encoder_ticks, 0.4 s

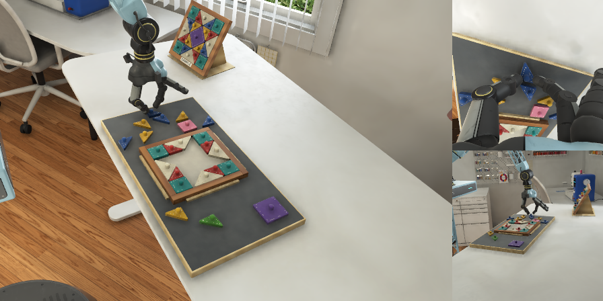R joints -43 44 -18 113 31 23 -14, 604 292 62, 7 2 -100, 96 28 7, 19, tips 0 -22 176, 30 124 157, 0 20 178, -30 125 157. Torso joints 621. Base. Camera 229 -751 822, 42 63 -65, 87 -49 8
1564,2547,1849,3339,2395,2306,1888,19,0,-22,176,30,124,157,0,20,178,-30,125,157,621,0,0,2048

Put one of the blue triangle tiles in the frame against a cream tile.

1567,2553,1854,3338,2398,2300,1886,18,0,-20,176,30,124,158,0,19,178,-30,124,157,621,0,0,2048
